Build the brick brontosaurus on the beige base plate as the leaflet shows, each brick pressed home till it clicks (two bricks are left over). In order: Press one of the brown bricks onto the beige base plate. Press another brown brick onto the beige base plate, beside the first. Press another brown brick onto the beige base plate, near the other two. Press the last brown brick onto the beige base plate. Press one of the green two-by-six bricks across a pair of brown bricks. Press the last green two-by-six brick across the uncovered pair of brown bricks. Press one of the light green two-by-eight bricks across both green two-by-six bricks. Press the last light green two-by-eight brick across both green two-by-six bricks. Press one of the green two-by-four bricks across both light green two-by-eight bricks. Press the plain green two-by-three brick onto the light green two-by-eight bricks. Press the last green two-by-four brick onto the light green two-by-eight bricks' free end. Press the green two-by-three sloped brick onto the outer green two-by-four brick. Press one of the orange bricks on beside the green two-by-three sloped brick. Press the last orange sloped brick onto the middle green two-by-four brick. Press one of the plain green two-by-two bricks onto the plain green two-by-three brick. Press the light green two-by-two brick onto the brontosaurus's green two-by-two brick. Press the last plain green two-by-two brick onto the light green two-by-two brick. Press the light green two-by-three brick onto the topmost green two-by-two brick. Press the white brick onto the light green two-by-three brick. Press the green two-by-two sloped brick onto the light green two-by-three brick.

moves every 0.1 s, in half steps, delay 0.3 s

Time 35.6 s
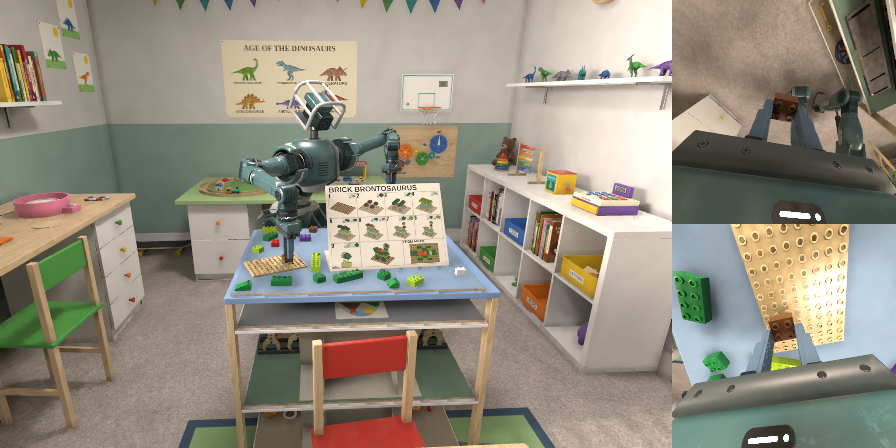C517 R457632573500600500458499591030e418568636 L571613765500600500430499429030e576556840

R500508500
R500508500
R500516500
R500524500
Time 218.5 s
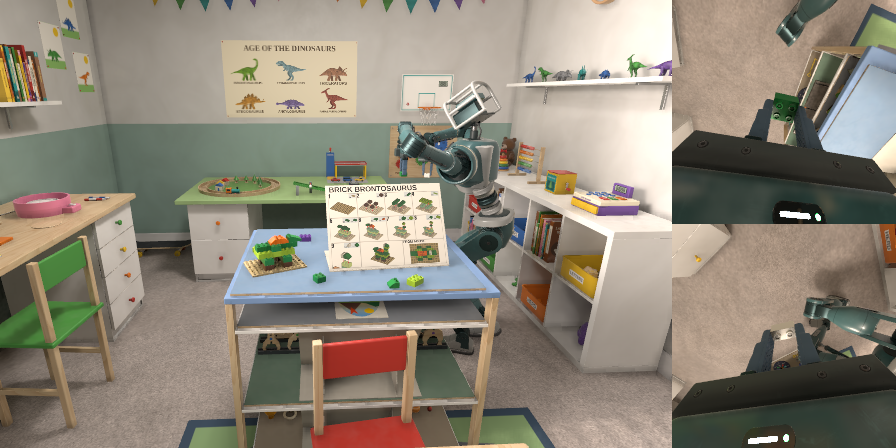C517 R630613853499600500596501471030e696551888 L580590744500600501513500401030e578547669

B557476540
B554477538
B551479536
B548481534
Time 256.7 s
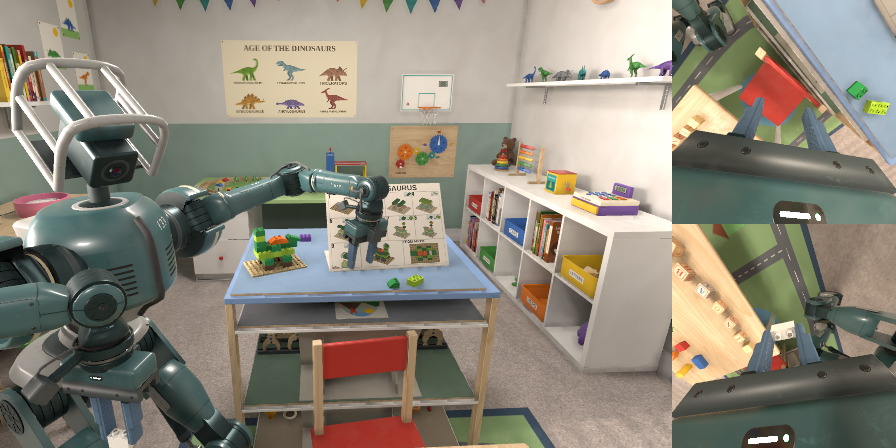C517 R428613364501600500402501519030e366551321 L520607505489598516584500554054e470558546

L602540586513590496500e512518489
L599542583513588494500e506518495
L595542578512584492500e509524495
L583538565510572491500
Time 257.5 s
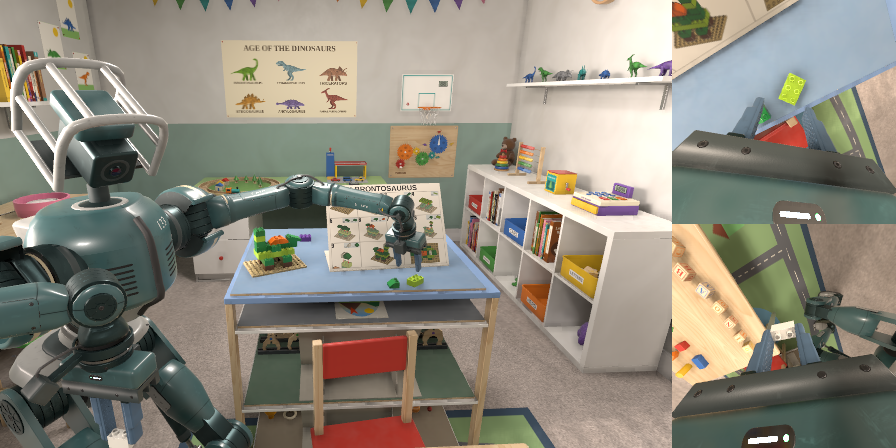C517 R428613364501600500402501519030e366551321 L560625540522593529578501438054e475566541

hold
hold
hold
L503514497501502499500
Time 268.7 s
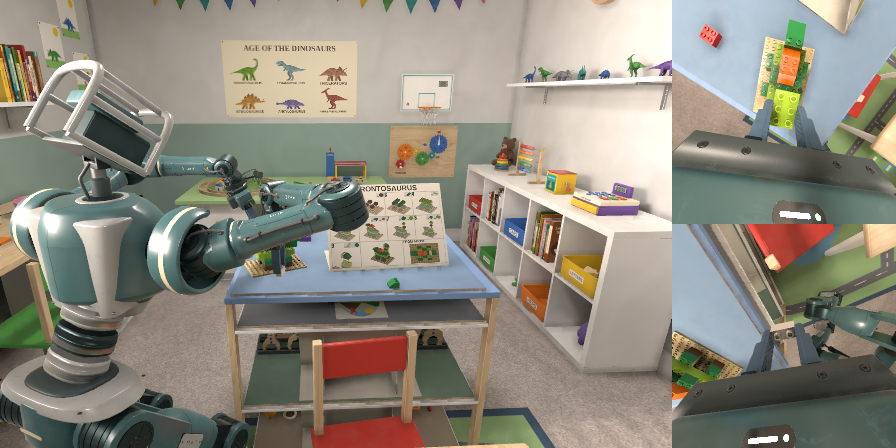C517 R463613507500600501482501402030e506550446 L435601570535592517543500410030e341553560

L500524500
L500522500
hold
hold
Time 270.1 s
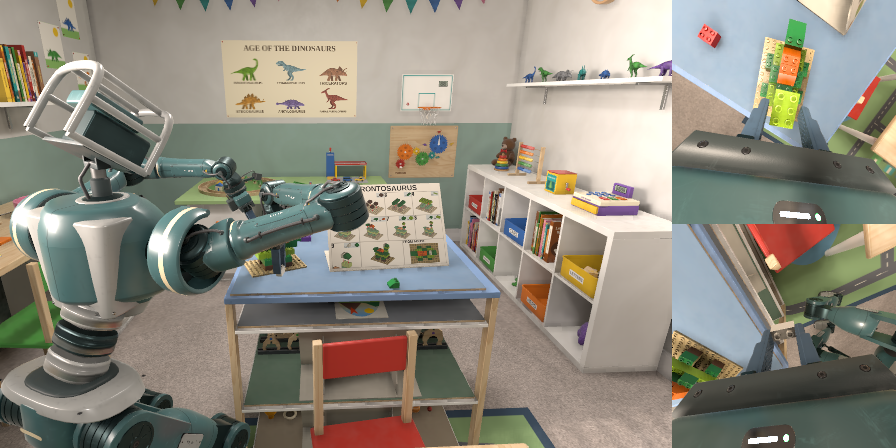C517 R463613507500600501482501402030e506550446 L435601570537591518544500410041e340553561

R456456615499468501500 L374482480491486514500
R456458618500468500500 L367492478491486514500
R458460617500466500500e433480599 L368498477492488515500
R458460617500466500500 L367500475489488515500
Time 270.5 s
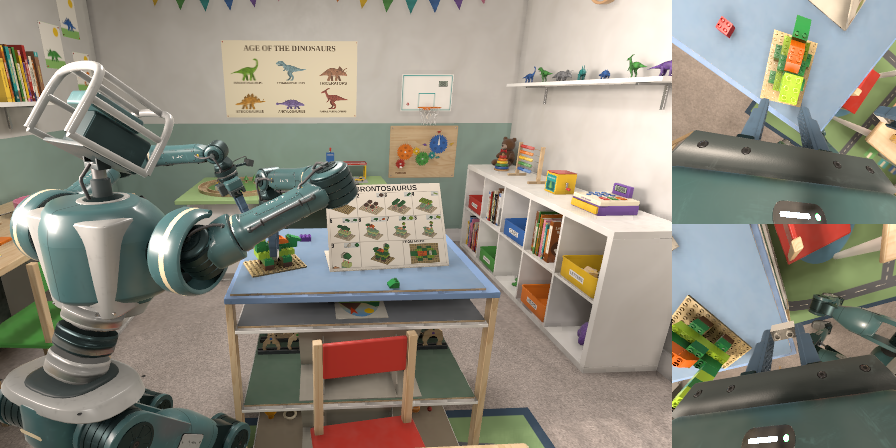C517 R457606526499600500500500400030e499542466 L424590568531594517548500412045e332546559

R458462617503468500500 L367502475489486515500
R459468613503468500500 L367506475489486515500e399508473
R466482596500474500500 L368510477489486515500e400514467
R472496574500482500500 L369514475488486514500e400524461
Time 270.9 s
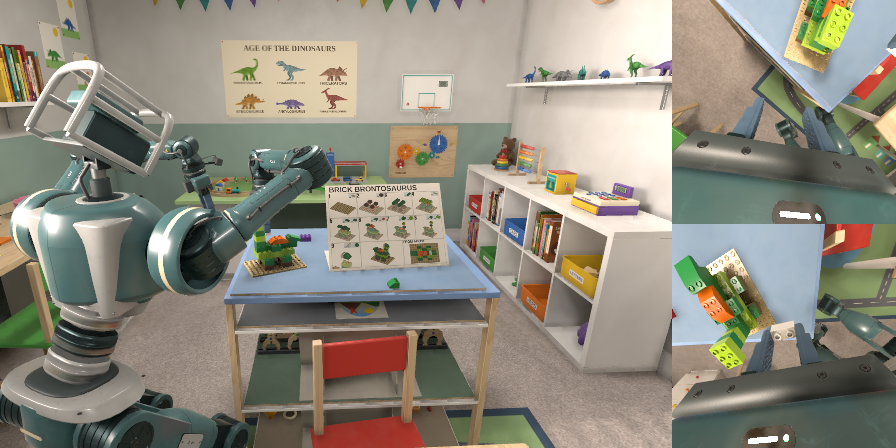C517 R448597551499600499525499403030e485538487 L397588564520597513556500417054e311545558

R487506542501490499500 L371526474488486514500
R498508515 L378540476488488514500
L405556481490488512500
L437564487491490511500
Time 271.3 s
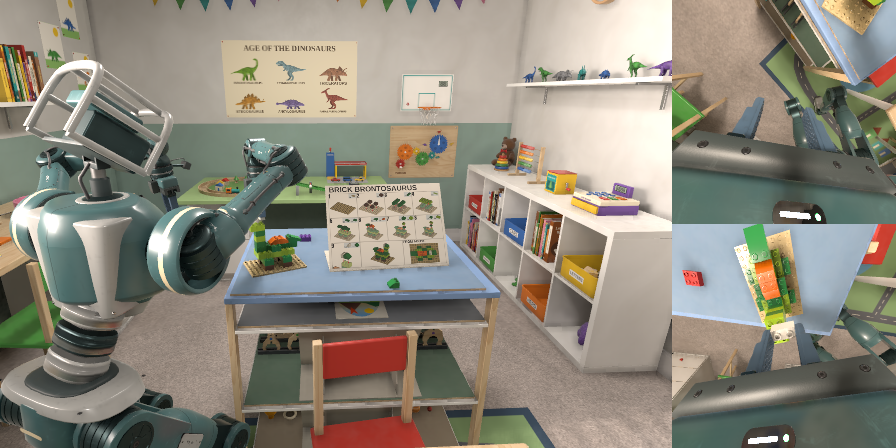C517 R441593571499600499542499409030e469541503 L369590559510599508564499423054e289549551

R503502500 L468546491494494508500
L489518497
hold
hold
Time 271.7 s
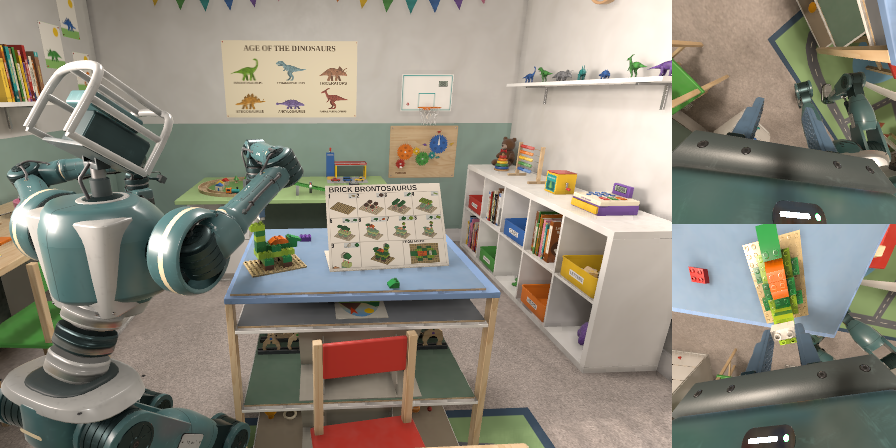C517 R440594573500600500544500410030e468541504 L349600555502600501571499429054e274558543

R499502499
R497504497
hold
hold
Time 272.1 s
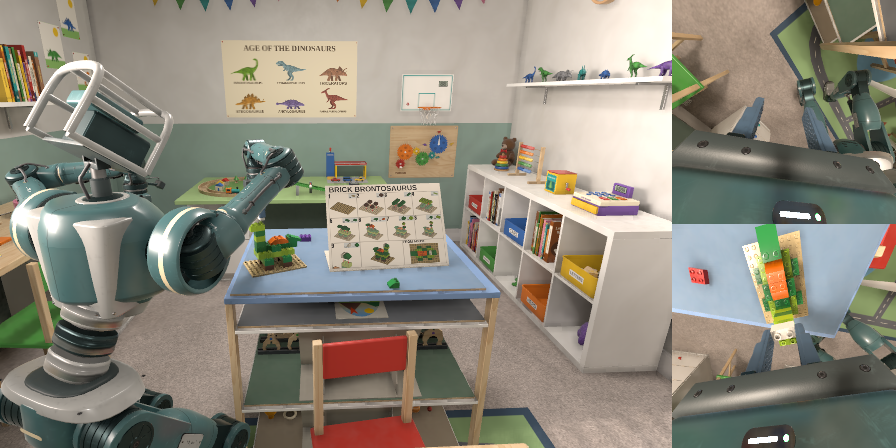C517 R440594573500600500544500410030e468541504 L347603554500600500571500430054e274559543

hold
R500502500501502501500
R500506500503504503500
R500508500503504503500
R500510500
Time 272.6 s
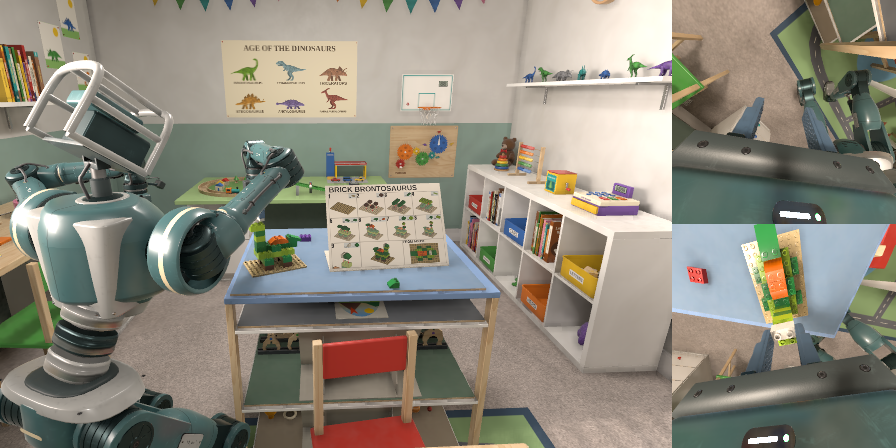C517 R440594573500600500544500410030e468542504 L347603554500600500571500430054e274559543

R500510500
R500510500
R500512500
R500514500
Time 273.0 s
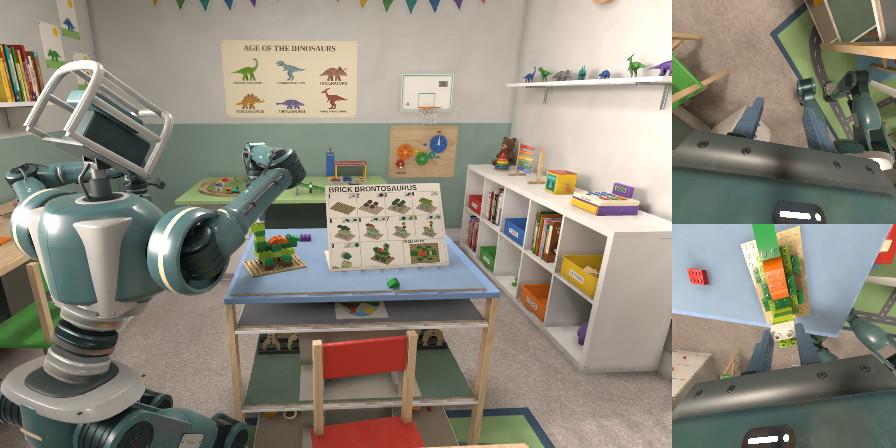C517 R440596573498600501542502409030e470542504 L347603554500600500571500430054e274559543

R500516500
R500514500
hold
hold
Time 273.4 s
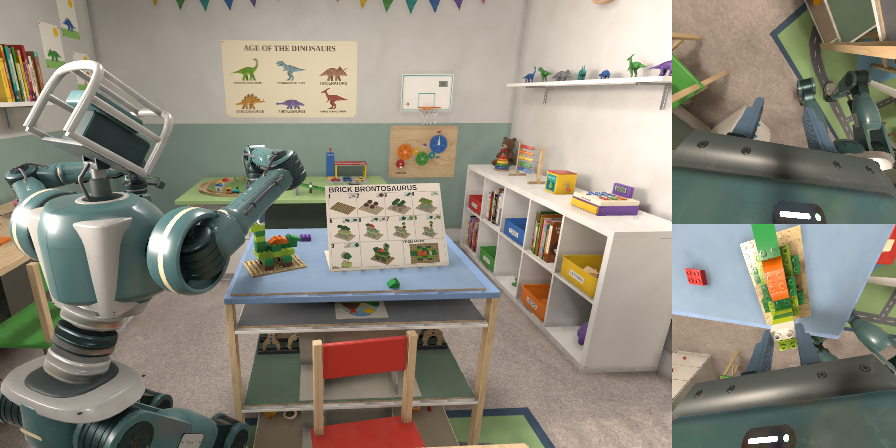C517 R440598573498600502542502409030e470543504 L347603554500600500571500430054e274559543

R500508500
R500502500500500500511
R500500500
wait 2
R500492500
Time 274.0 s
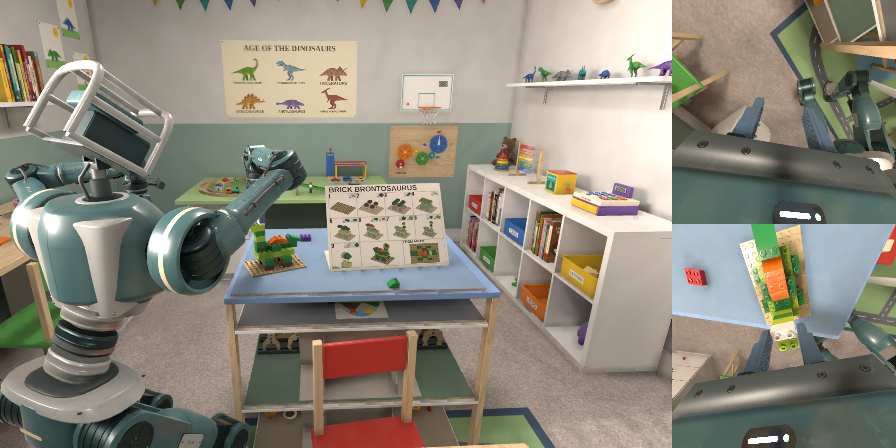C517 R440598573499600501542502409040e470543504 L347603554500600500571500430054e274559543

R503460500
R513428496501502499500
R552434483502504496500
R596460469502506496513e546478453
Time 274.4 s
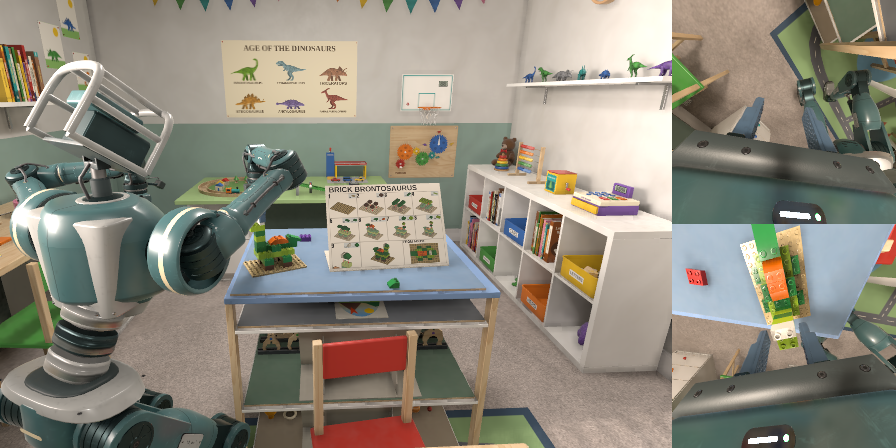C517 R440596573499600501542502409041e470543504 L347603554500600500571500430054e274559543

R624482463502508496500
R625488459502506496500 L500500500
R624494461500506494500
R624496461500506494500
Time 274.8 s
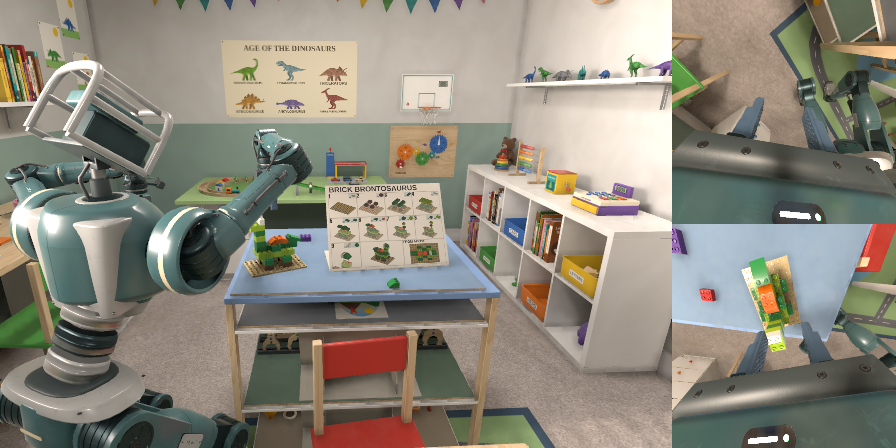C517 R454585568501600503539502408052e474538498 L347603554500600500571500430054e274559543

R624498461500506494500e542506448
R624498461500506494500e536506451
R625498462500508494500e532510458
R625502462500508494500e530516462
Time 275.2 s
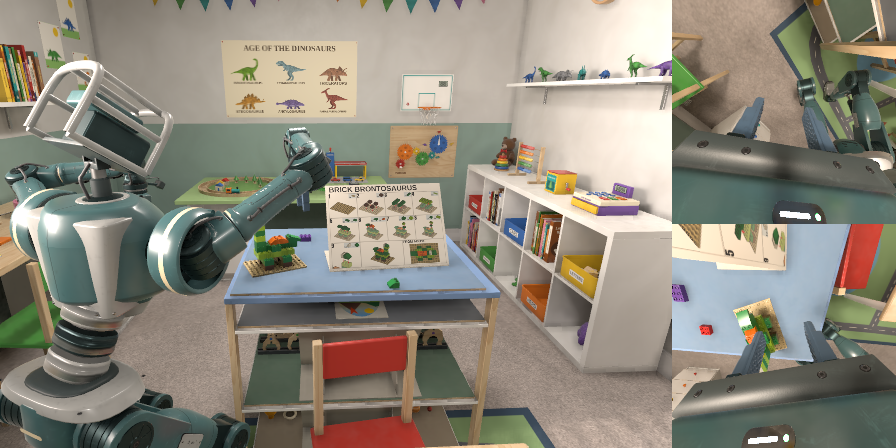C517 R481584559504600503535502406054e487539486 L347603554500600500571500430054e274559543

R625506462502506493500e527516464
R624510461503506494500e524516470
R622516462502506496500
R621524463500506494500
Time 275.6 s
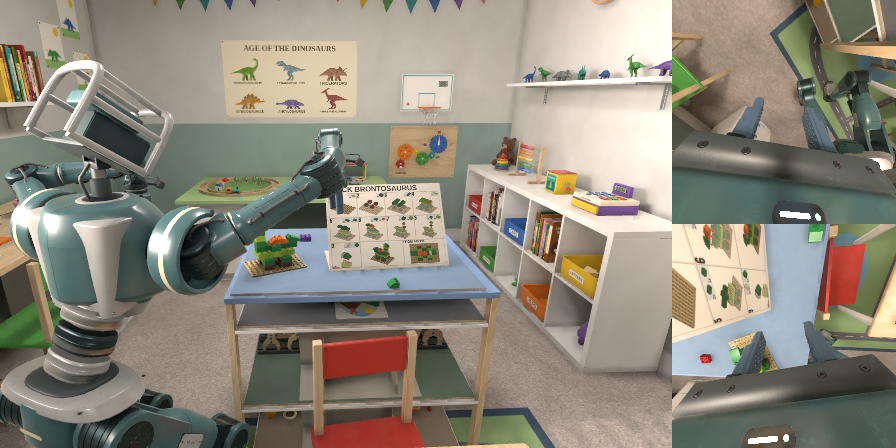C517 R507584551508600504530501404054e494541477 L347603554500600500571500430054e274559543

R616540464500506494500
R608558467500508494500
R583584476502508493500
R554606486502506493500
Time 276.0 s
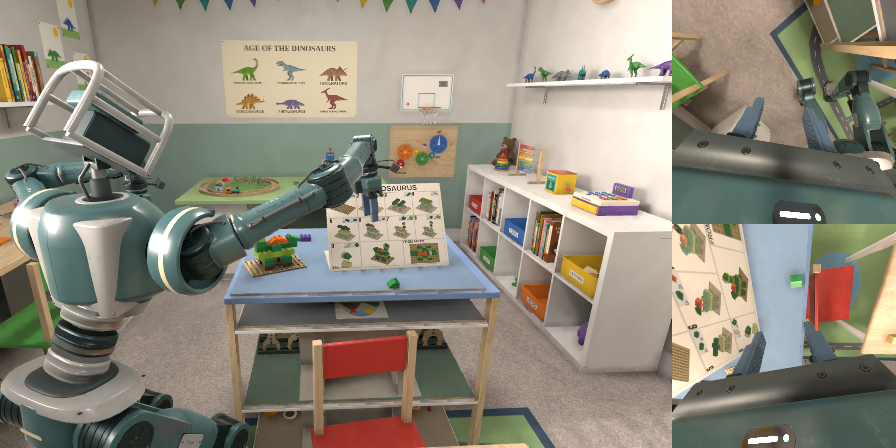C517 R533589542512599504526501403054e499545472 L347603554500600500571500430054e274559543

R527620494500506494500
R508622500502506496500e512538492
R500606500502504496500
R497582500502504496500
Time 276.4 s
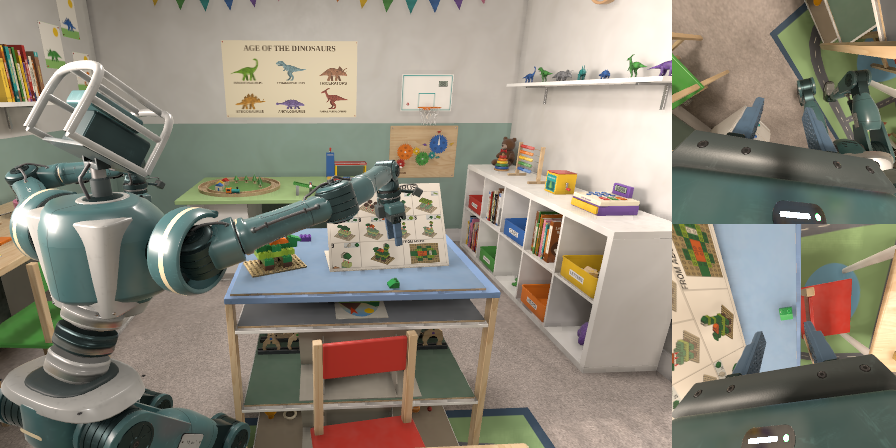C517 R549608537517599504520500402054e502554470 L347603554500600500571500430054e274559543

R499546501
hold
hold
hold
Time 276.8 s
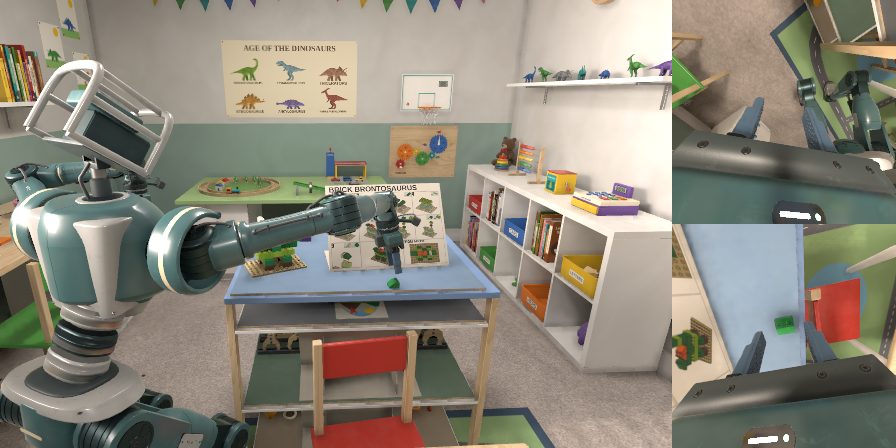C517 R549628536520598503517500401054e504562469 L347603554500600500571500430054e274559543

R499518501500504503500
R499534501500508503500
R500542503501506501500
R501538501
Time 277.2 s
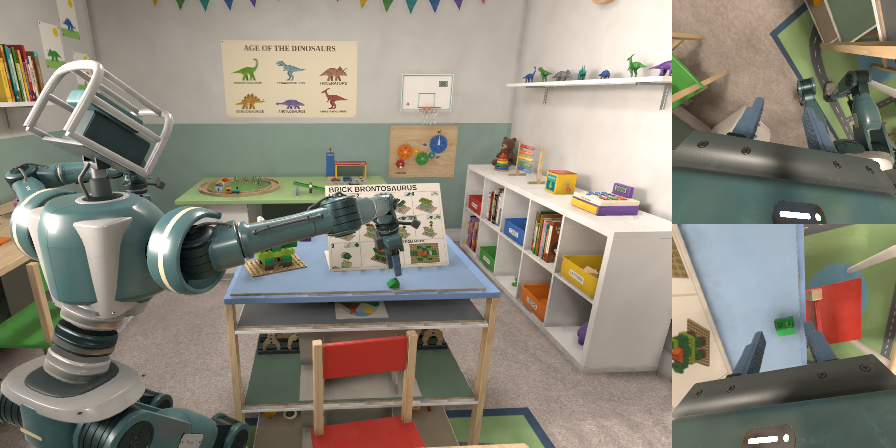C517 R549629537520598504517500401054e505562469 L347603554500600500571500430054e274559543

R500530500
R500520500
hold
hold
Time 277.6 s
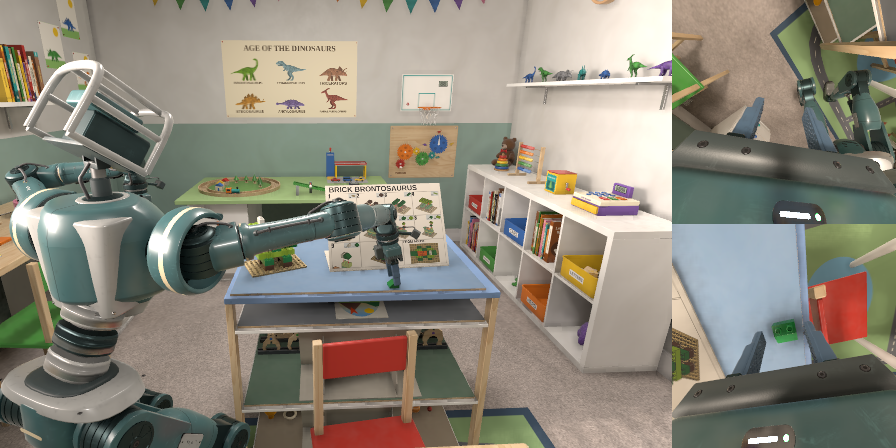C517 R549637537519598503513501401054e504566471 L347603554500600500571500430054e274559543

hold
R500500500500500500460
R500500500500500500460
R500500500500500500460
R499500499500500500460
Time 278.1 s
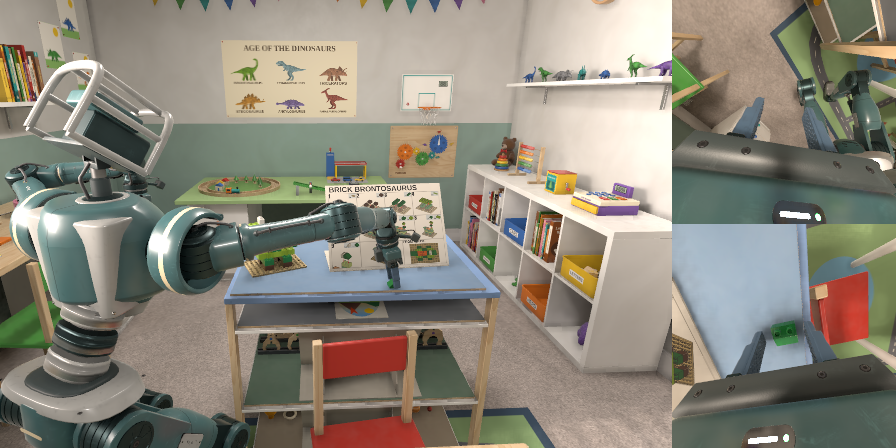C517 R549639537519598504513501401054e504567471 L347603554500600500571500430054e274559543

R499500499500500500465
R500500500
R501478501
R500440500
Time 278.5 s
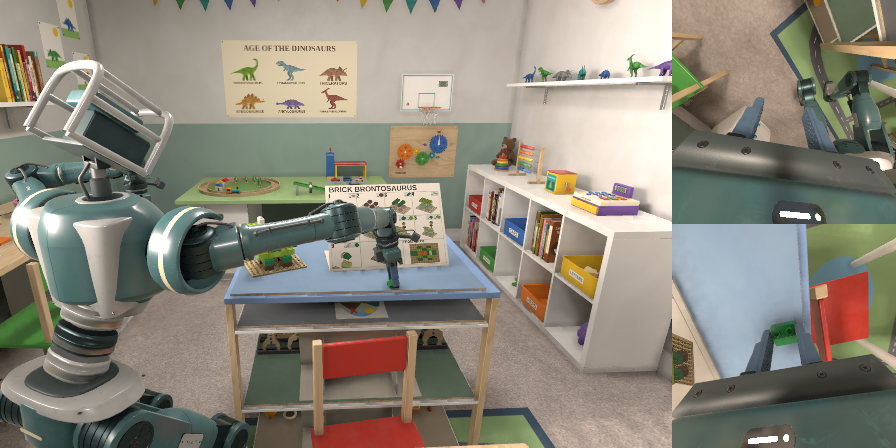C517 R549639537519598504513501401031e505567471 L347603554500600500571500430054e274559543

R500402500500498500500
R501382499500494500500
R499374499499494499500
R493372501499494499500
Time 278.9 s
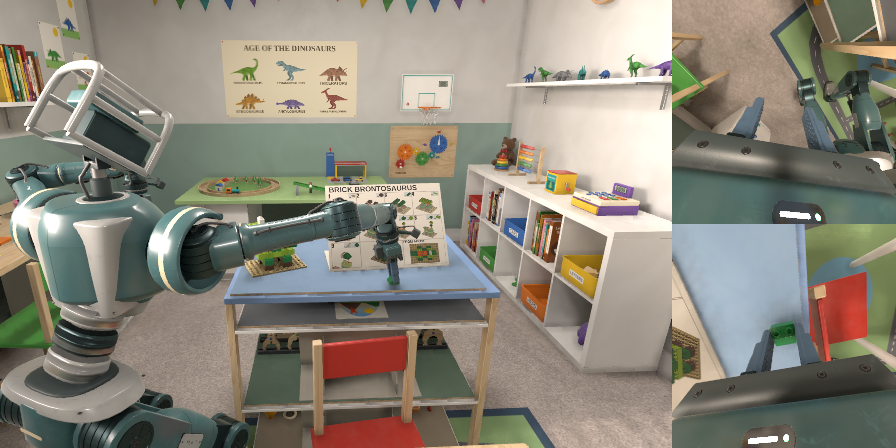C517 R549633537519598504513501401030e505565470 L347603554500600500571500430054e274559543

R473380509499494501500e481446506
R444396516499494501500
R417418522499492499500
R398440528499492499500
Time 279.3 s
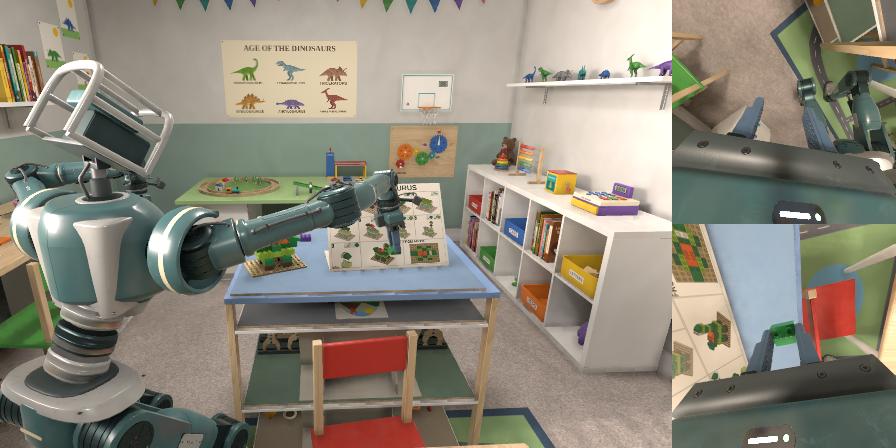C517 R549607537519598505518501402030e503555469 L347603554500600500571500430054e274559543

R387458530500494500500
R381470533500494500500
R378480532499494501500e479474519
R379488534500494503500e475474526
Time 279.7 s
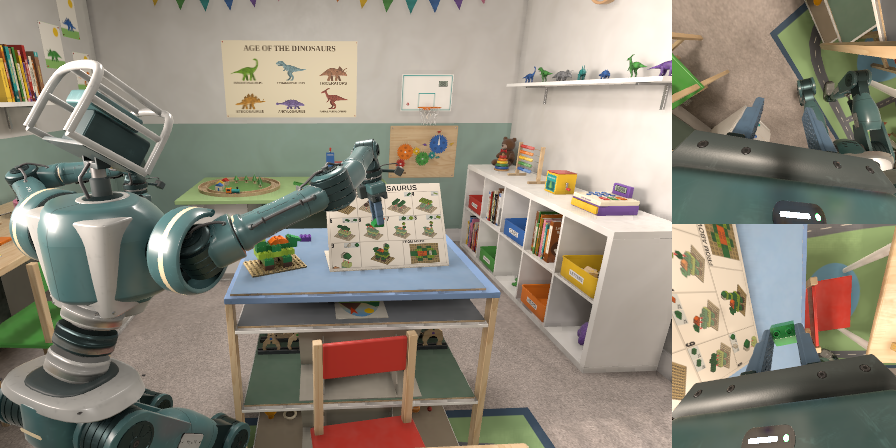C517 R533589542519598505523501403030e500546469 L347603554500600500571500430054e274559543

R378494535501492501500e473478530
R377498534500492500500e471482537
R377500534499492501500e467482544
R379502534499494501500e460482548
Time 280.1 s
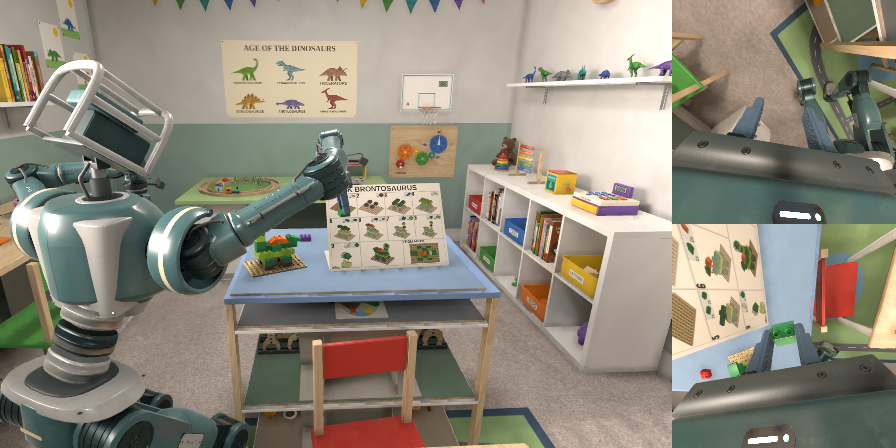C517 R507584549518598506527501404030e496540473 L347603554500600500571500430054e274559543

R378504535501494501500e455484549
R377504534501492501500e449486551
R377504534500492500500e444488554
R378506535500492500500e438492557
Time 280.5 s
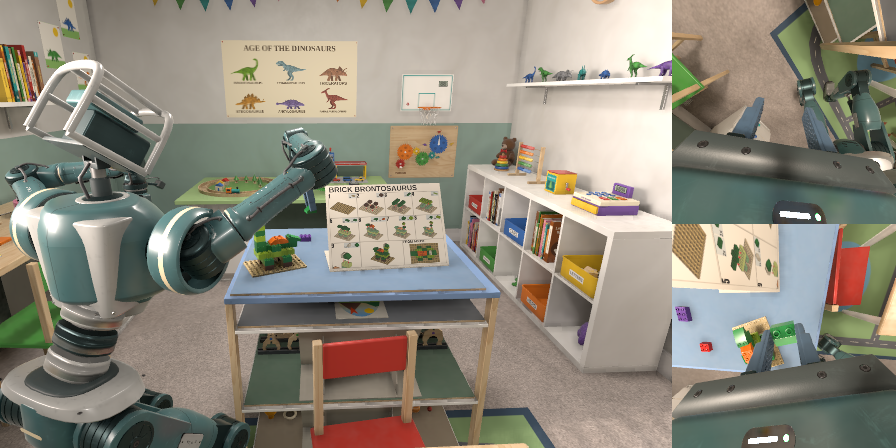C517 R481583557518598507532501405030e488536482 L347603554500600500571500430054e274559543

R379508534501494501500e434496555
R381512533501494501500e430500553
R405526527500494500500e443506544
R444546516500494500500
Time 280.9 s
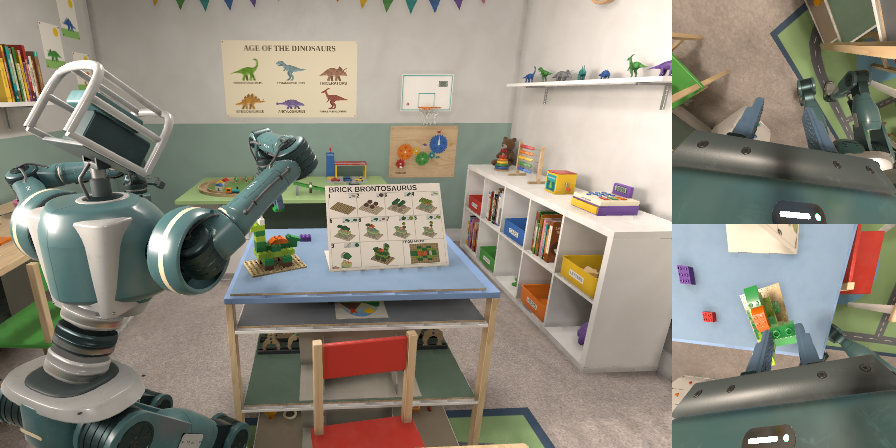C517 R455584565517598508538501407030e476533493 L347603554500600500571500430054e274559543

R481548506
R497532503
R500514500
hold
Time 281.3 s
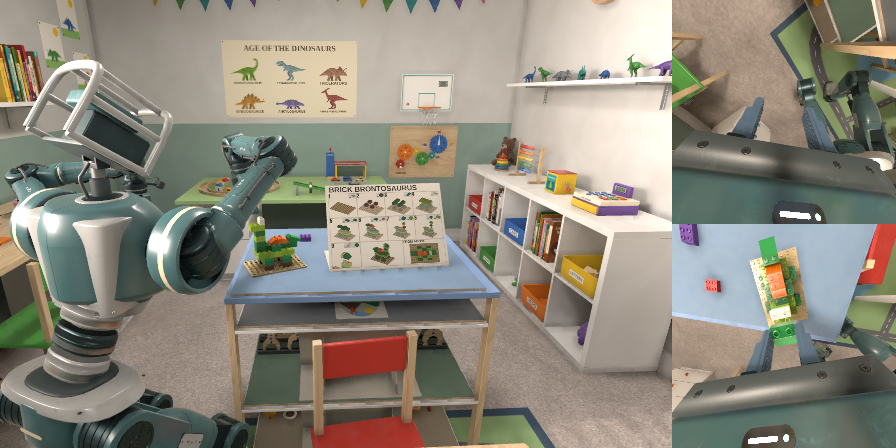C517 R435589570517598508541501409030e465535503 L347603554500600500571500430054e274559543

hold
hold
hold
R504502502501498501500
